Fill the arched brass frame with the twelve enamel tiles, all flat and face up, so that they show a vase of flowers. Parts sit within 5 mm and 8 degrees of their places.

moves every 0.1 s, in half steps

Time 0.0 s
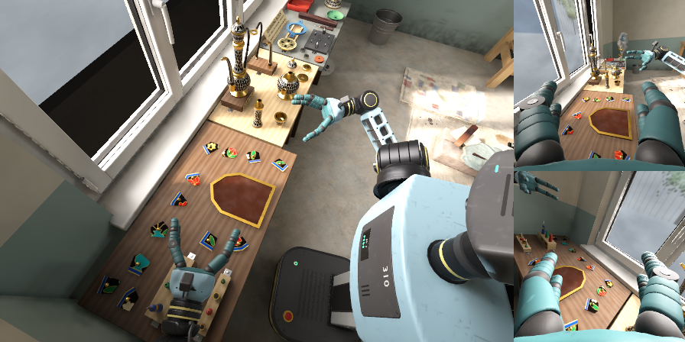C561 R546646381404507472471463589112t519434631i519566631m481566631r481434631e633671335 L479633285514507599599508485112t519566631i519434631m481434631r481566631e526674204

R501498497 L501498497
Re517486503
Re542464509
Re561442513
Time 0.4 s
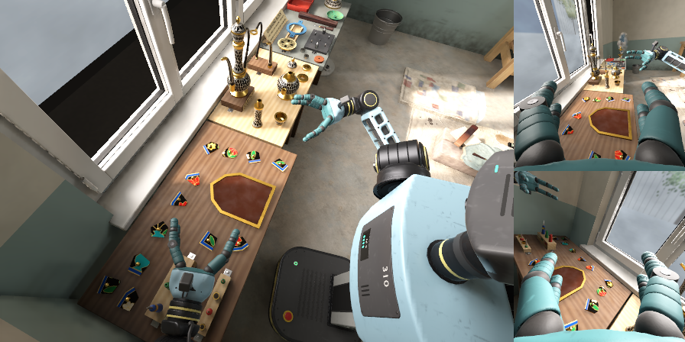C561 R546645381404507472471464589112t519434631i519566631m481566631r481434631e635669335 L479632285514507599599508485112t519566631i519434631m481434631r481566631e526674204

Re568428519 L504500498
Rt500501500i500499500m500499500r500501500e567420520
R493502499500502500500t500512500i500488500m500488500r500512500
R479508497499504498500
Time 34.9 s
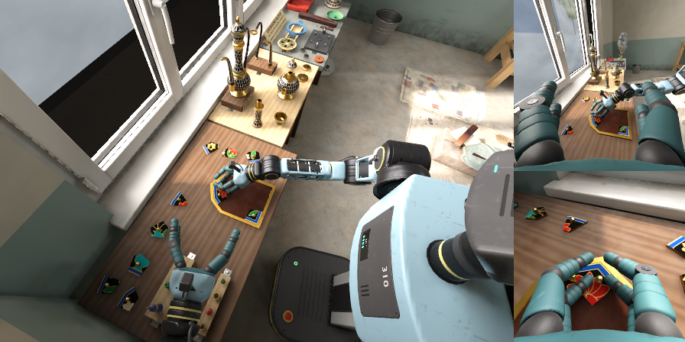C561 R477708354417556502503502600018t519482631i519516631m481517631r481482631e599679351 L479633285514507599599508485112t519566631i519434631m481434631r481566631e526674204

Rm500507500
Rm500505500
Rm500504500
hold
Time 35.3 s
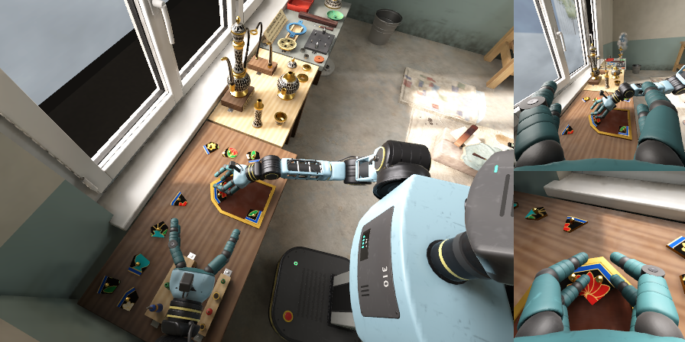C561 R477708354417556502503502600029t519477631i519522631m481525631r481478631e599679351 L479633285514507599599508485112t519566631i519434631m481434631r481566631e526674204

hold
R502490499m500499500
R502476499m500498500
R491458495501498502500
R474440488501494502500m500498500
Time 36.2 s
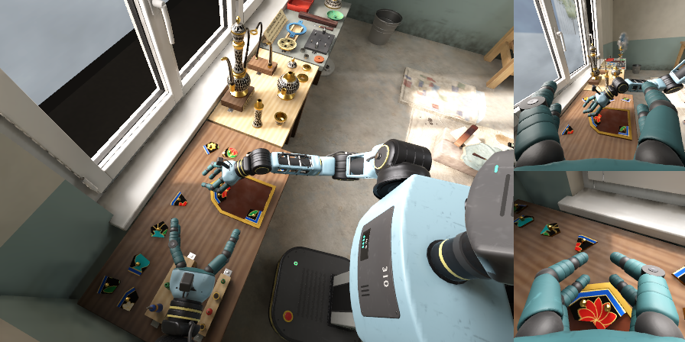C561 R465698349417556494494501600029t519477631i519522631m481523631r481478631e587677355 L479632285514507599599508485112t519566631i519434631m481434631r481566631e526674204

R379502448502472499500
R384512450502474499500
R400520456503476501500
R417526464503480501500
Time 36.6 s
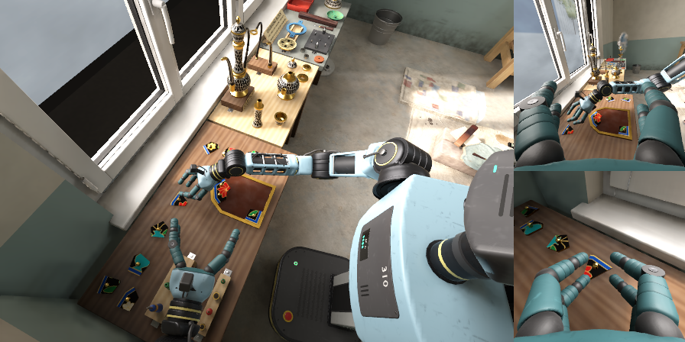C561 R446699341420557483479500598029t519477631i519522631m481522631r481478631e567673353 L479633285514507599599508485112t519566631i519434631m481434631r481566631e527674204

R442530474501484502500
R464530484500490500500
R482524491
hold
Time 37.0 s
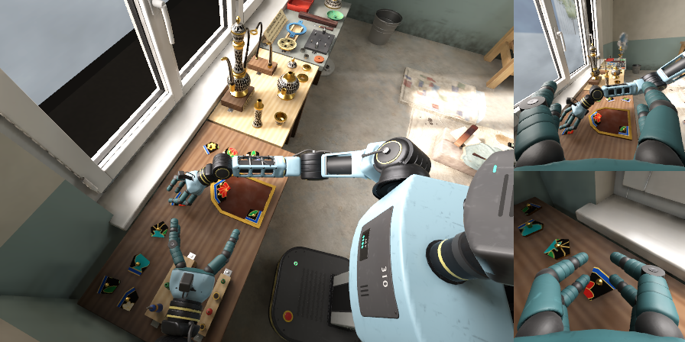C561 R438704338421557477472500596029t519477631i519522631m481522631r481478631e558670350 L479633285514507599599508485112t519566631i519434631m481434631r481566631e527674204

hold
hold
hold
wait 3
R502512499t500505500i500495500m500496500r500505500
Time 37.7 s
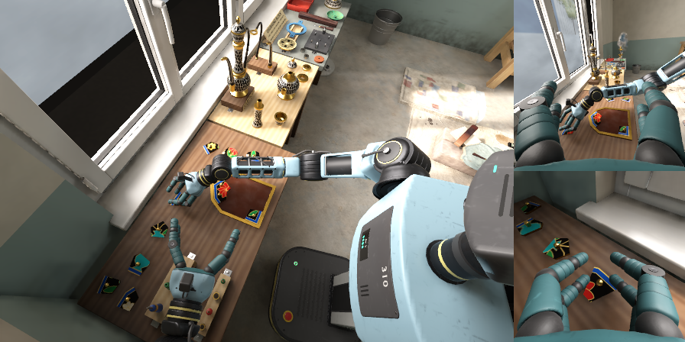C561 R438705337421557477472500596029t519477631i519522631m481522631r481478631e558670350 L479633285514507599599508485112t519566631i519434631m481434631r481566631e527674204

R503522501
R503526501t500505500i500495500m500495500
R503522501t500505500i500495500m500496500r500505500
Rt500505500i500495500m500496500r500505500
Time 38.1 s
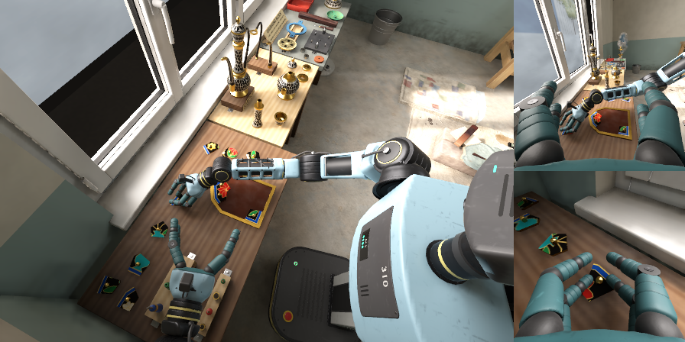C561 R438709338421557477472500596017t519484631i519517631m481517631r481483631e558670349 L479633285514507599599508485112t519566631i519434631m481434631r481566631e527674204

Rt500505500i500495500m500496500r500505500
Rt500505500i500495500m500496500r500505500
Rt500505500i500495500m500496500r500505500
Rt500505500i500495500m500496500r500505500
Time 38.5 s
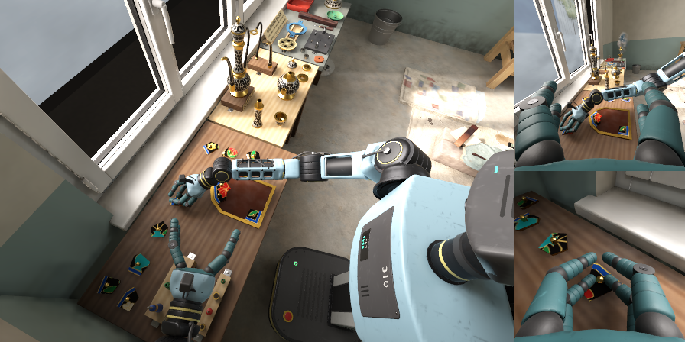C561 R438709337421557477472500596005t519490631i519511631m481514631r481487631e558670349 L479632285514507599599508485112t519566631i519434631m481434631r481566631e527674204

Rt500505500i500495500m500500501r500506500
Rt500505500i500495500m500501500r500506500
Rt500501500i500498499m500497499r500503499
Rt500504497i500493496m500490496r500509495
Rt500508495i500486492m500483493r500515492
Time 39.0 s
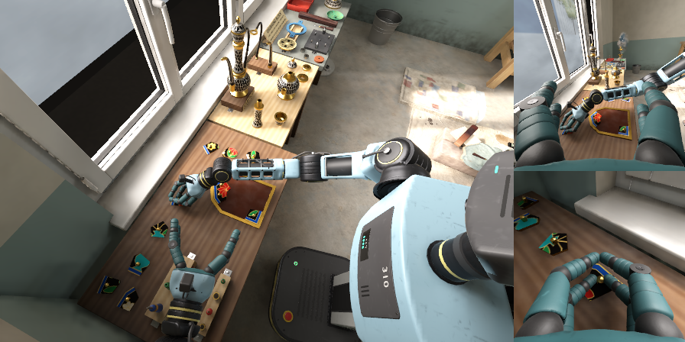C561 R438709337421557477472500596000t519494630i519507630m481513631r481489631e558670349 L479632285514507599599508485112t519566631i519434631m481434631r481566631e526674204

Rt500511494i500482490m500479490r500520489
Rt500504498i500492496m500489496r500511495
Rt500499500i500499499m500495498r500505498
R503498501
R503494501
R503486501
R502478499
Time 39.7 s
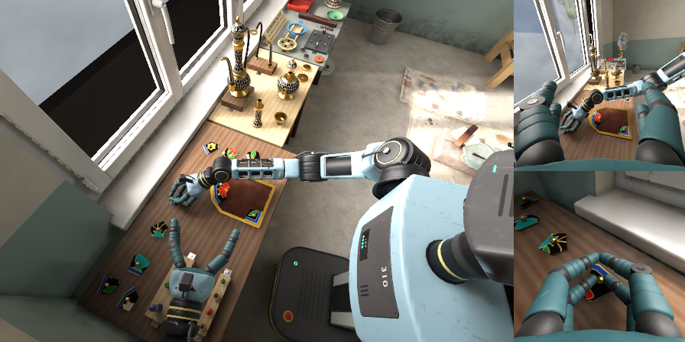C561 R438708338421557477472500596000t519493630i519507630m481513631r481489631e558670349 L479633285514507599599508485112t519566631i519434631m481434631r481566631e526674204

R502470499
R502468499
R502470499t500502499
R502476499i500497499
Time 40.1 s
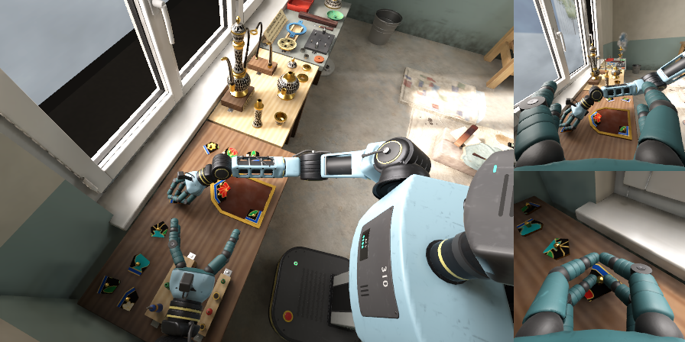C561 R438704338421557477472500596000t519493630i519507630m481513631r481489631e558670350 L479632285514507599599508485112t519566631i519434631m481434631r481566631e527674204

hold
Rt500502500
hold
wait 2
R510488502500504500500i500497499
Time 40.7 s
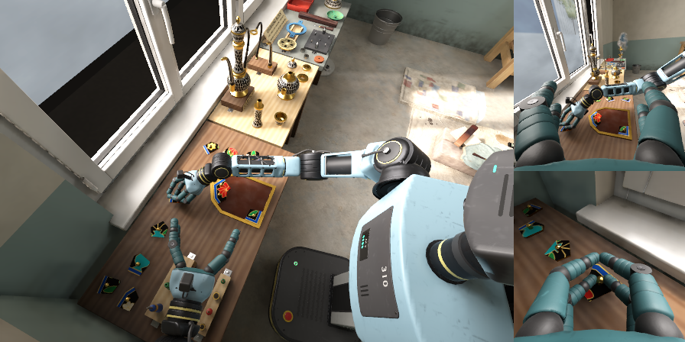C561 R438703338421557477472500596000t519494630i519507630m481513631r481489631e558670350 L479633285514507599599508485112t519566631i519434631m481434631r481566631e527674204

R520480506500510500500
R536476512500518500500
R552478518500528500500
R567478526500536500500
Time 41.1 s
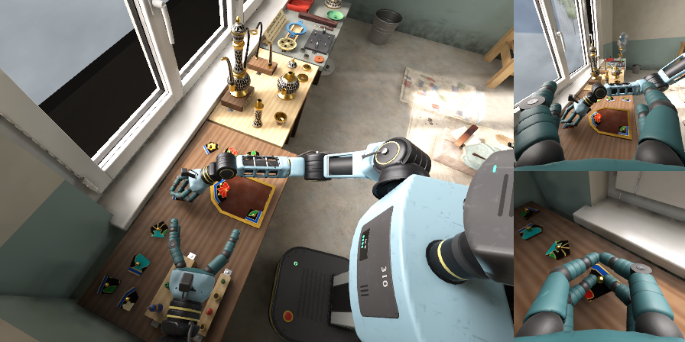C561 R442700339420557484480500598000t519494630i519507630m481513631r481489631e563672350 L479633285514507599599508485112t519566631i519434631m481434631r481566631e527674204

R576480531500542500500
R582484535500546500500e574538479
R584486534501546502500
R587490535501548502500
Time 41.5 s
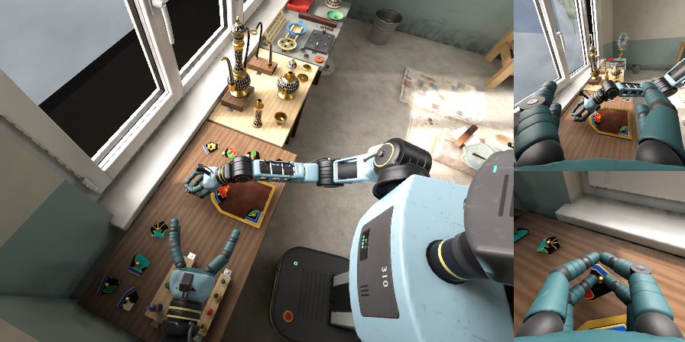C561 R453697344418557500501500600000t519494630i519507630m481513631r481489631e575679348 L479633285514507599599508485112t519566631i519434631m481434631r481566631e526674204

R587494535500548500500
R587498535500548500500
R585502536500548500500
R585506536500548500500
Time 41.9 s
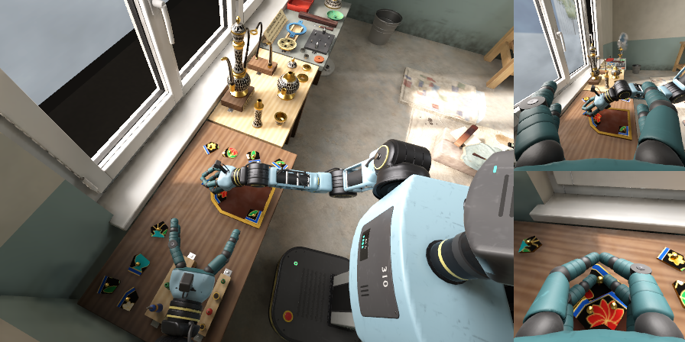C561 R469696351421557524529500596000t519494630i519507630m481513631r481489631e586683340 L479632285514507599599508485112t519566631i519434631m481434631r481566631e526674204

R585510536500548500500e552512445
R581512533500546500500e547508449
R575516529500542500500
R561526522500534500500
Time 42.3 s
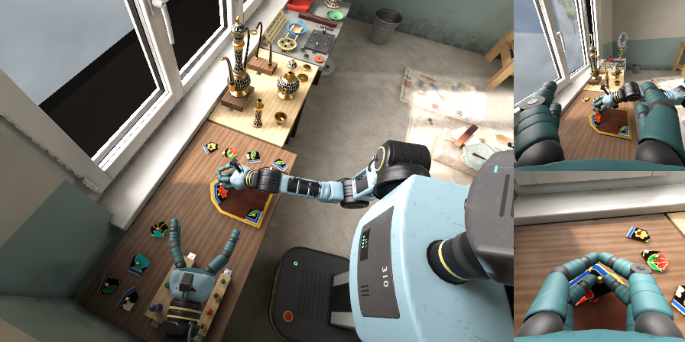C561 R482698357429557543552501585000t519494630i519507630m481513631r481489631e595685332 L479632285514507599599508485112t519566631i519434631m481434631r481566631e526674204

R544538515501524497500
R526540508501514497500
R512534503
R505522502500504500500
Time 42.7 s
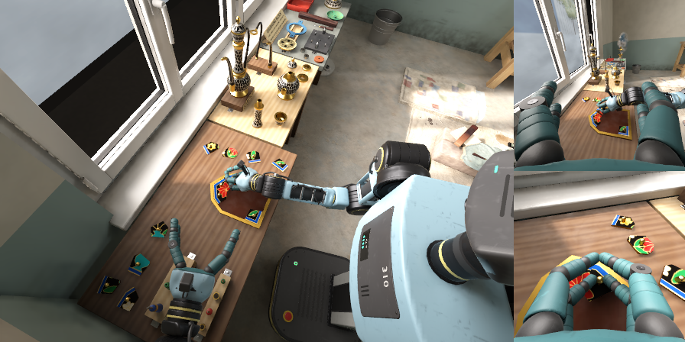C561 R487704359435557550561500579000t519494630i519507630m481513631r481489631e599685327 L479633285514507599599508485112t519566631i519434631m481434631r481566631e526674204

hold
hold
hold
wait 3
R502500499502498499500
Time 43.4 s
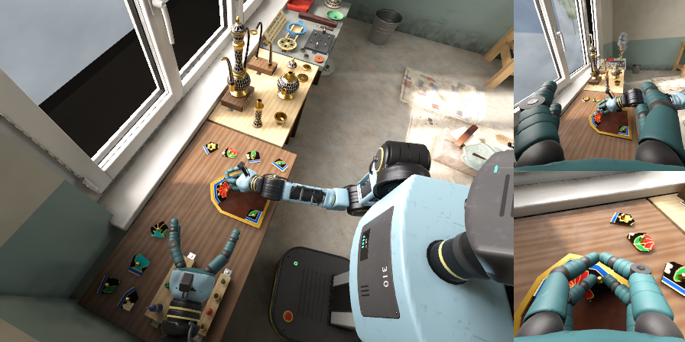C561 R487706360435557551562500579000t519494630i519507630m481513631r481489631e599685327 L479633285514507599599508485112t519566631i519434631m481434631r481566631e526674204

R501502497
R501506497
R502508499
R500508500
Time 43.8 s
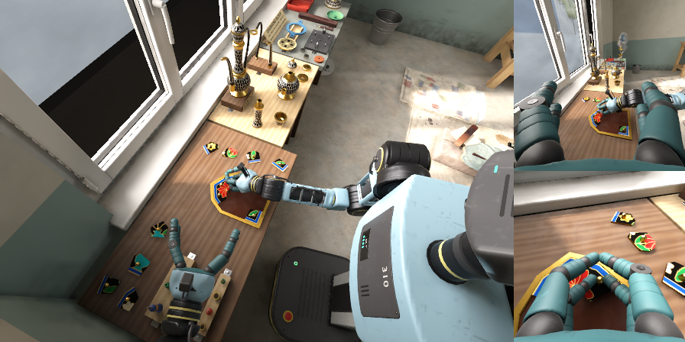C561 R487706359435557550561500579000t519494630i519507630m481513631r481489631e599685327 L479633285514507599599508485112t519566631i519434631m481434631r481566631e526674204

R498506501
R496502502
R496500502
R498502501
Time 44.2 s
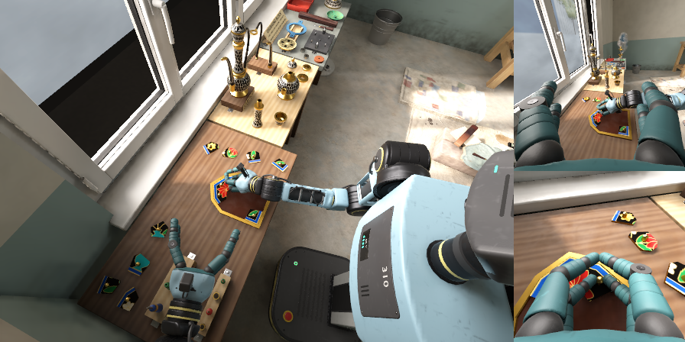C561 R487707360435557550561500579000t519494630i519507630m481513631r481489631e598685327 L479633285514507599599508485112t519566631i519434631m481434631r481566631e526674204

hold
hold
hold
Rt500501499m500495498
Rt500497500i500501500m500498499r500502499
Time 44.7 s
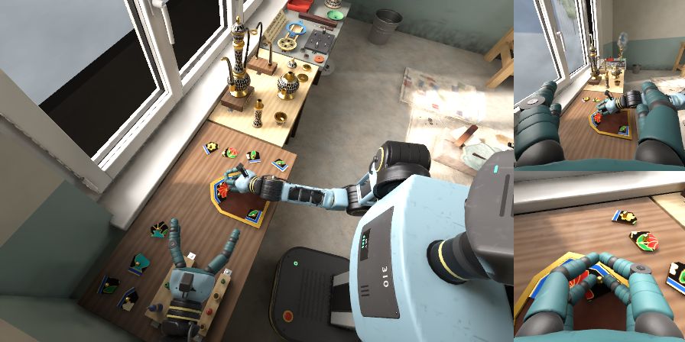C561 R486708360435557550561500579000t519494630i519507630m481513631r481489631e598685327 L479633285514507599599508485112t519566631i519434631m481434631r481566631e526674204

Rt500490501i500509501m500505500r500494500
Rt500485501i500515501m500509500r500489500
Ri500514501m500509500r500489500
Rt500492500
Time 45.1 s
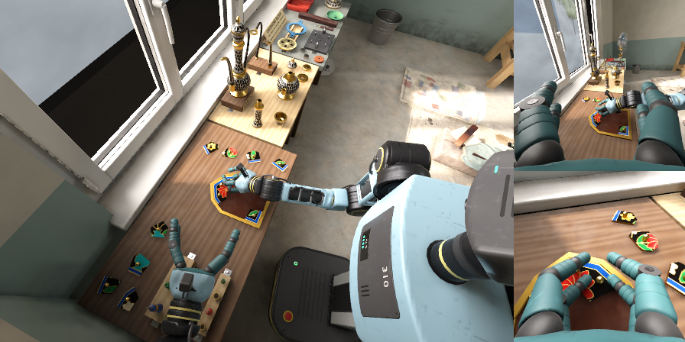C561 R486708360435557550561500579024t519479631i519520631m481521631r481479631e598685327 L479633285514507599599508485112t519566631i519434631m481434631r481566631e526674204

Rr500497500
hold
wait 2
R502496499
R502484499
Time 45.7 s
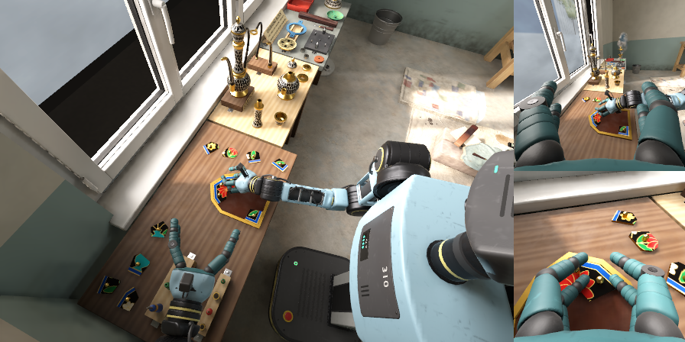C561 R486708360435557550561500579029t519477631i519522631m481523631r481478631e598685327 L479633285514507599599508485112t519566631i519434631m481434631r481566631e526674204

R505468502500502500500e497500508
R519450509500506500500
R541438516500514500500
R571446529499524498500
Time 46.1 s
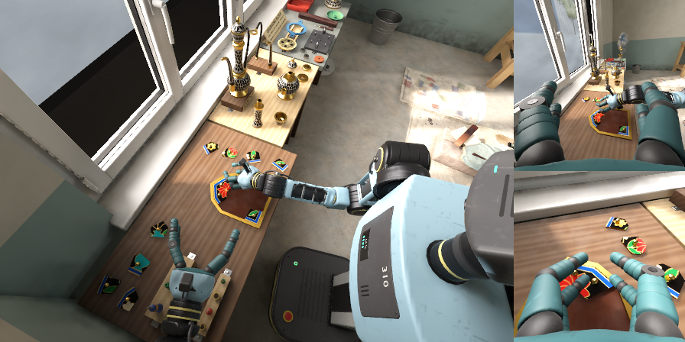C561 R490700361437557553564500577029t519477631i519522631m481523631r481478631e599685327 L479633285514507599599508485112t519566631i519434631m481434631r481566631e526674204

R598460540499534498500e544496477
R618478549496540497500e557492471
R626492552496544497500e563488469
R628502553496546497500e564484466
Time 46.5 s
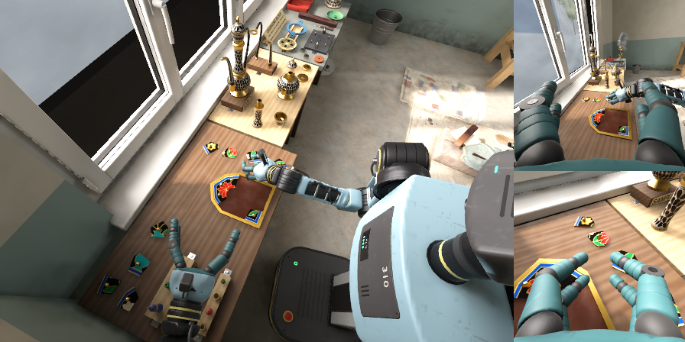C561 R508696369450559564579500562029t519477631i519522631m481523631r481478631e607684323 L479632285514507599599508485112t519566631i519434631m481434631r481566631e526674204

R626510554498546496500e561482465
R623518551498544496500e556480465
R615522548496540497500e551480467
R598528540497534499500e542482472
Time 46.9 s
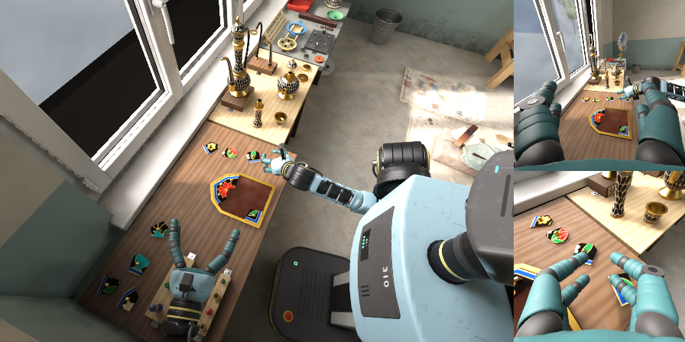C561 R526699376465561571590500544029t519477631i519522631m481523631r481478631e617681318 L479633285514507599599508485112t519566631i519434631m481434631r481566631e526674204

R579530532497528499500e531484477
R554532521499520498500e521490484
R533528513
R516520506
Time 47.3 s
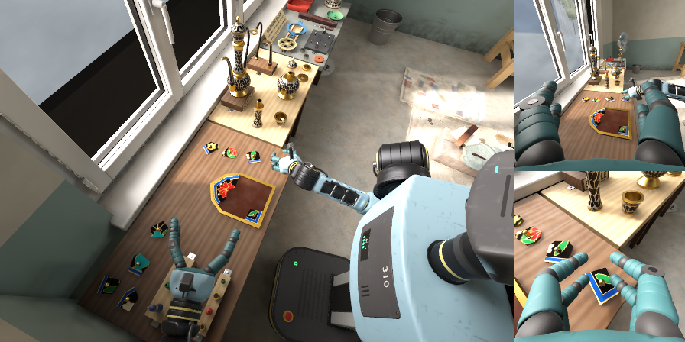C561 R536704381474562574595500532029t519477631i519522631m481523631r481478631e622679315 L479633285514507599599508485112t519566631i519434631m481434631r481566631e526674204

hold
R504504500500502500500
hold
hold
hold
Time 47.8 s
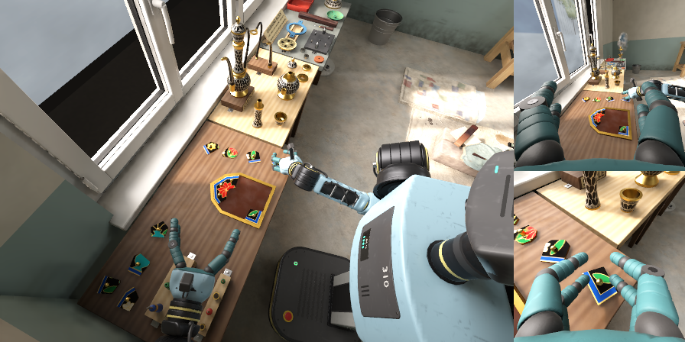C561 R537705381475562575595500531029t519477631i519522631m481523631r481478631e622679314 L479633285514507599599508485112t519566631i519434631m481434631r481566631e526674204

hold
R502510499t500505500i500494500m500495500r500505500
R501520497
R501524497t500505500r500505500
R501522497t500505500i500494500m500495500r500505500
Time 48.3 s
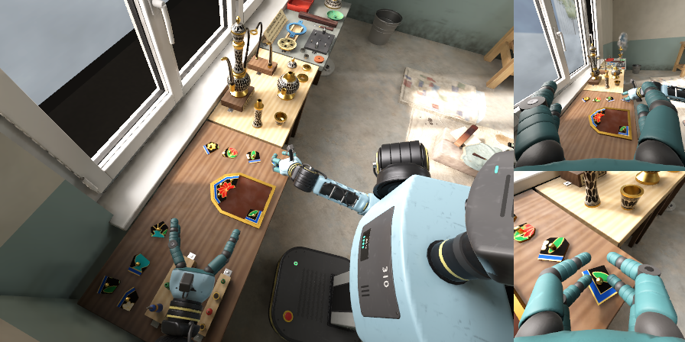C561 R537707381475562575595500531020t519482631i519517631m481519631r481482631e622679314 L479633285514507599599508485112t519566631i519434631m481434631r481566631e526674204

Rt500505500i500494500m500495500r500505500
Rt500505500i500494500m500495500r500505500
Rt500505500i500494500m500495500r500505500
Rt500505500i500494500m500495500r500505500
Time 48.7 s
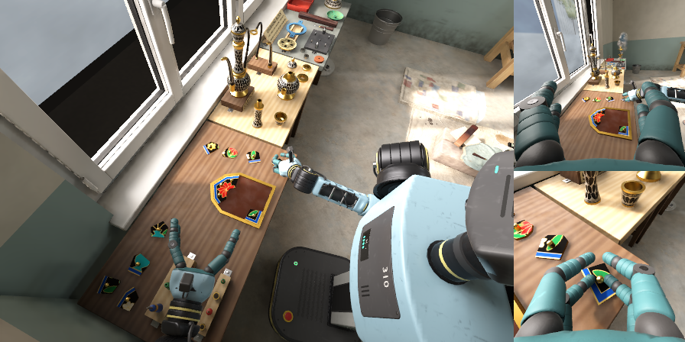C561 R537709381475562575595500531009t519487631i519512631m481514631r481486631e622678314 L479632285514507599599508485112t519566631i519434631m481434631r481566631e526674204

Rt500505500i500494500m500499500r500505500
Rt500505500i500495500m500501500r500501500
Ri500498499m500498499r500502499
Rt500503498i500494497m500492497r500507497
Rt500507496i500488493m500485494r500514494
Ri500488494
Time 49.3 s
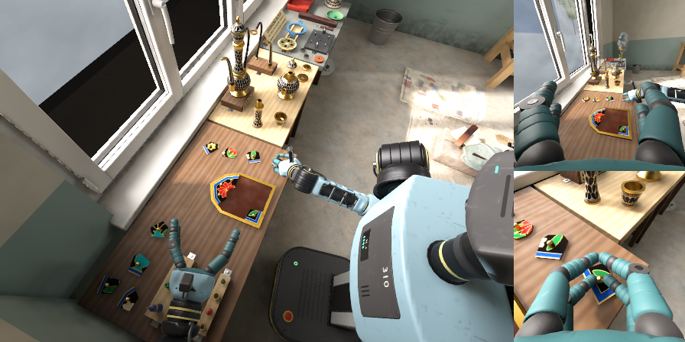C561 R537709381475562575595500531000t519492630i519505630m481513631r481489631e622678314 L479632285514507599599508485112t519566631i519434631m481434631r481566631e526674204

Rt500501499i500496498m500494498r500506498
Rr500505498
Rt500500499i500497498
R503498501i500497499
R503492501
R503486501
R500478500
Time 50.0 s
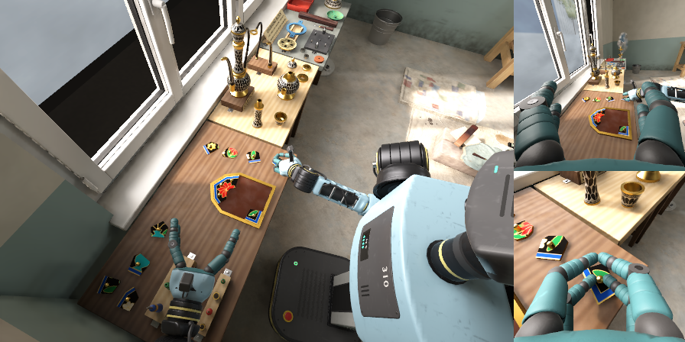C561 R537708381475562575595500531000t519492630i519505630m481513631r481489631e622678314 L479633285514507599599508485112t519566631i519434631m481434631r481566631e526674204

R500472500t500502500
R502470499
R502472499e499500507
R502478499t500503499
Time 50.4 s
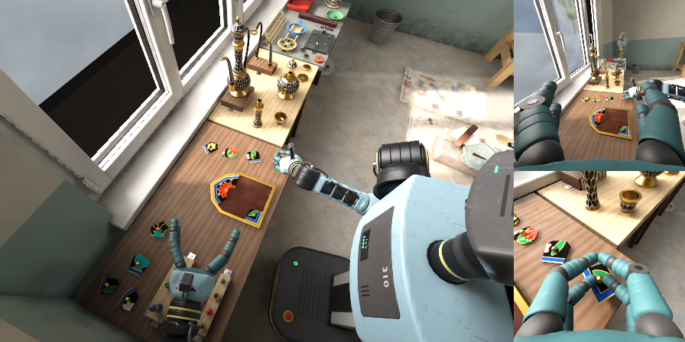C561 R537704381475562575595500531000t519492631i519505631m481513631r481489631e622679314 L479632285514507599599508485112t519566631i519434631m481434631r481566631e526674204

hold
hold
hold
hold
R495488498500494500500
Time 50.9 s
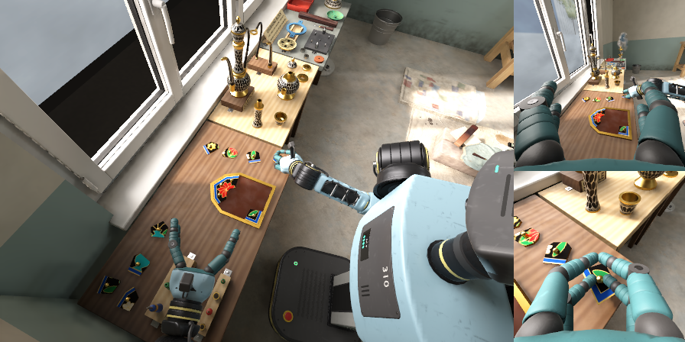C561 R537703381475562575595500531000t519492630i519505631m481513631r481489631e622679314 L479633285514507599599508485112t519566631i519434631m481434631r481566631e526674204

R488480497500488500500
R478478495500478500500
R470484492500468500500
R462488489500458500500
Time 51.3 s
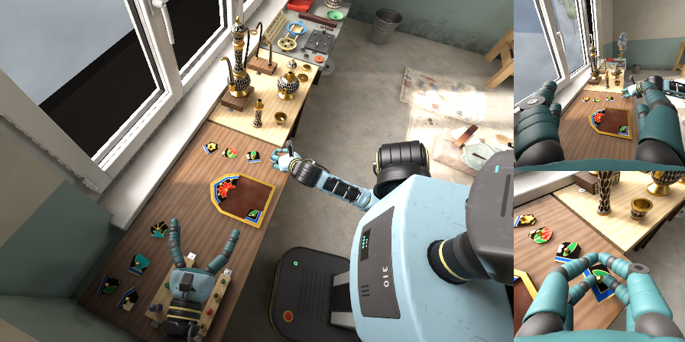C561 R534700380468562572591500540000t519492630i519505631m481513631r481489631e623678317 L479633285514507599599508485112t519566631i519434631m481434631r481566631e526674204

R459490488500452500500e527488558
R458490486501450502500t500502499e529484566
R459490484501450502500e529480572
R463490482501450502500
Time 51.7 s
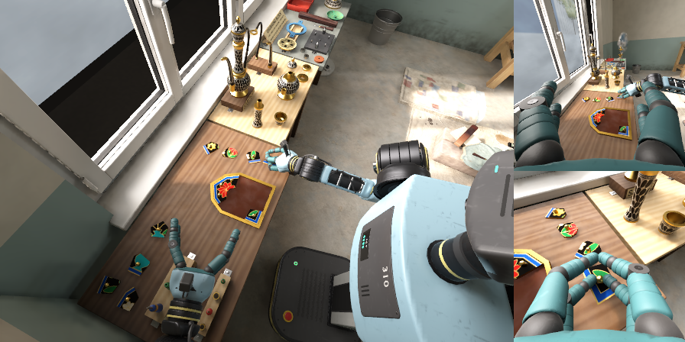C561 R525699378448561560575500566000t519492630i519505631m481513631r481489631e627676327 L479633285514507599599508485112t519566631i519434631m481434631r481566631e526674204

R466492478500448500500
R469492477500448500500
R472494478500448500500
R475494474498448501500e523454587
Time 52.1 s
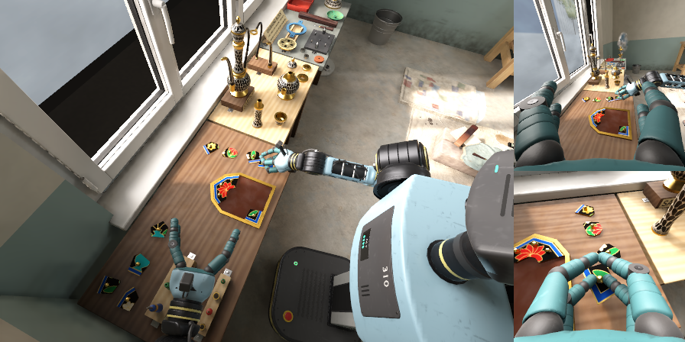C561 R520698374435561545556499583000t519492630i519505631m481513631r481489631e631672339 L479632285514507599599508485112t519566631i519434631m481434631r481566631e526674204

R477494475498448501500e520446590
R480496472498450501500e516440592
R485496472501450502500
R487498468501450502500
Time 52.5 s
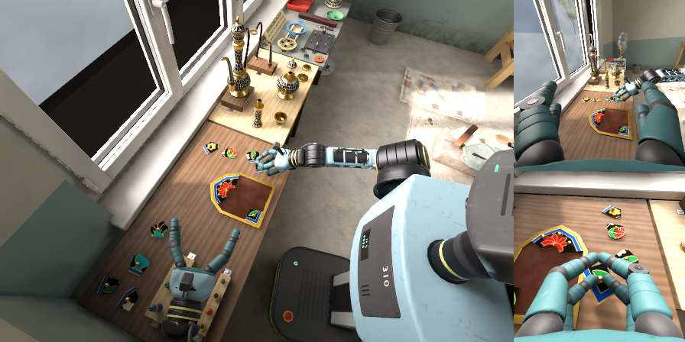C561 R516697369424561522528500596000t519492630i519505631m481513631r481489631e634663353 L479633285514507599599508485112t519566631i519434631m481434631r481566631e526674204

R489498467500448500500
R493498466500448500500
R495498465500448500500
R498500463498450501500
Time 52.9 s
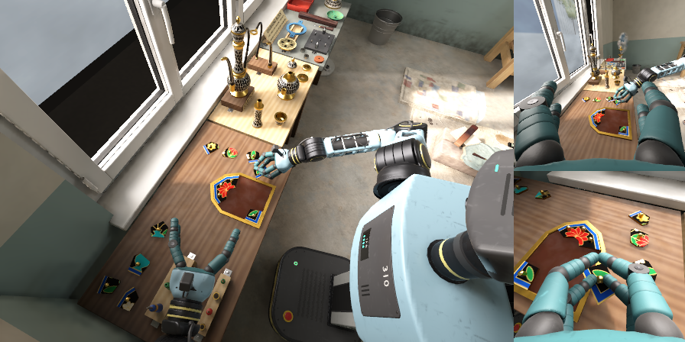C561 R515697364421561502502500600000t519492630i519505631m481513631r481489631e633650367 L479633285514507599599508485112t519566631i519434631m481434631r481566631e526674204

R501502460498450501500e463406581
R505502458498450501500e452408573
R507502457500448500500e448414564
R508504456500450500500e454436548
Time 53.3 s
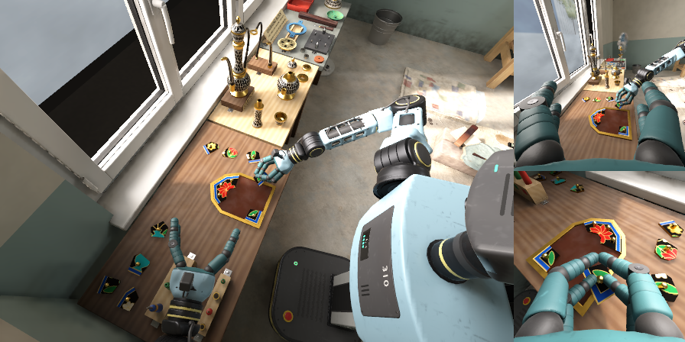C561 R515698356424561477470500596000t519492630i519505631m481513631r481489631e627635379 L479632285514507599599508485112t519566631i519434631m481434631r481566631e526674204

R510504456500450500500e466472527
R513504457500452500500e485506507
R516504455498454501500e497532493
R516514459499460503500e499540489
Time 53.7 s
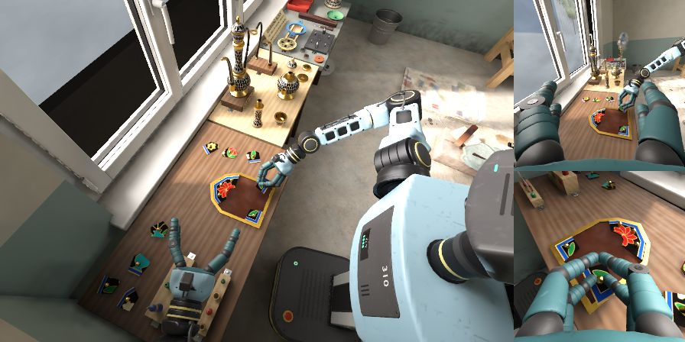C561 R518700349433561458447500585000t519492630i519505631m481513631r481489631e623633382 L479632285514507599599508485112t519566631i519434631m481434631r481566631e526674204

R513526467499468503500e494540492
R508532479
R506530489500490500500
R504520494
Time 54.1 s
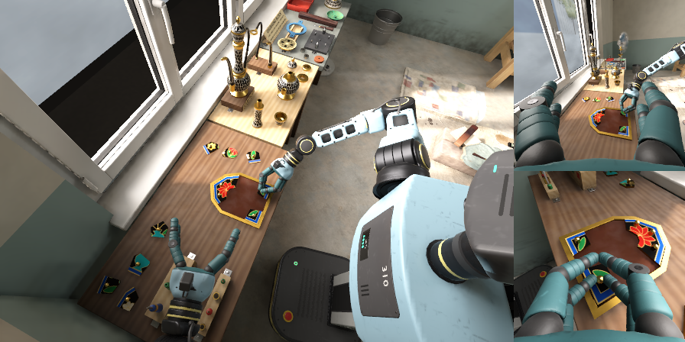C561 R519705346438561450438500578000t519492630i519505631m481513631r481489631e622638381 L479633285514507599599508485112t519566631i519434631m481434631r481566631e526674204

hold
hold
hold
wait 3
R502502499498498501500
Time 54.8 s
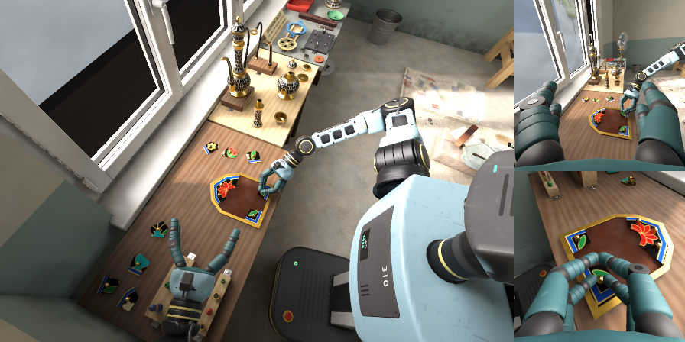C561 R519705346438561450438500578000t519492630i519505631m481513631r481489631e622639381 L479633285514507599599508485112t519566631i519434631m481434631r481566631e526674204

R503506501497498504500
R503510501t500501499
R503510501
R504508500
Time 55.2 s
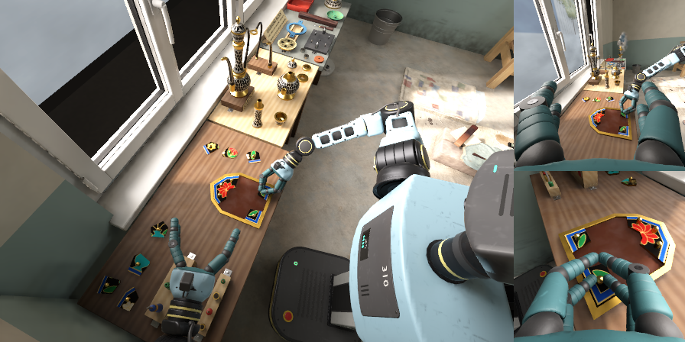C561 R519707346438559449437500578000t519492630i519505631m481513631r481489631e623642379 L479632285514507599599508485112t519566631i519434631m481434631r481566631e526674204

R506506499
R504504500t500502500
R504504500t500503500
hold
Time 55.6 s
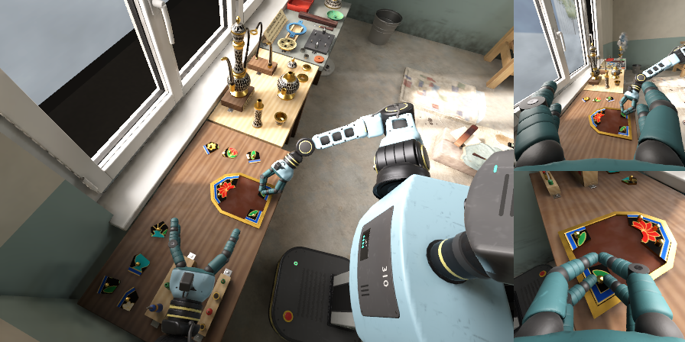C561 R520708346437559449437500578000t519492631i519505631m481513631r481489631e623642379 L479632285514507599599508485112t519566631i519434631m481434631r481566631e526674204

hold
R502502499
Rt500502499
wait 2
Rt500501499i500498498m500495498r500505498
Rt500495500i500505500m500500499r500499499
Rt500490501i500512501m500505500r500494500
